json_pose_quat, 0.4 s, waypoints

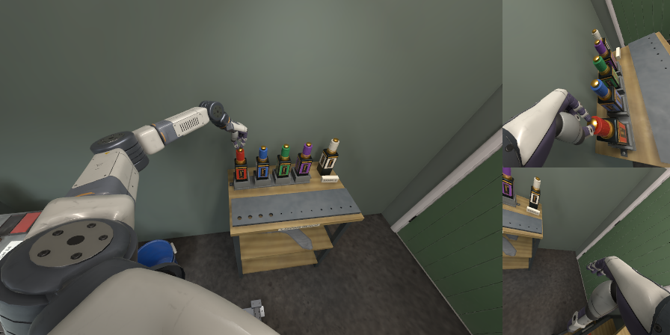R 427 -456 392, 0 0 -100, 100 0 0, 96, tips 15 -12 123, 21 106 124, 4 106 125, -13 107 122, -28 104 102. L 652 438 266, 0 0 -100, -92 39 0, 1, tips 15 -34 124, 16 -56 126, 6 -44 74, -10 -41 66, -21 -39 59. Base. Head 32 44. Camera 120 44 765, 61 38 -69, 53 -85 0
{"right": {"position": [0.427, -0.456, 0.392], "rotation": [0.000, -0.707, -0.707, 0.000], "gripper": 0.096, "thumb": [0.015, -0.012, 0.123], "index": [0.021, 0.106, 0.124], "middle": [0.004, 0.106, 0.125], "ring": [-0.013, 0.107, 0.122], "little": [-0.028, 0.104, 0.102]}, "left": {"position": [0.652, 0.438, 0.266], "rotation": [0.001, 0.553, -0.833, -0.001], "gripper": 0.001, "thumb": [0.015, -0.034, 0.124], "index": [0.016, -0.056, 0.126], "middle": [0.006, -0.044, 0.074], "ring": [-0.010, -0.041, 0.066], "little": [-0.021, -0.039, 0.059]}, "base": [0.000, 0.000, 0.000], "head": [0.559, 0.768]}

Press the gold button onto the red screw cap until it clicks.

{"left": {"position": [0.652, 0.438, 0.262], "thumb": [0.015, -0.042, 0.125], "index": [0.017, -0.052, 0.126], "little": [-0.022, -0.039, 0.059]}}
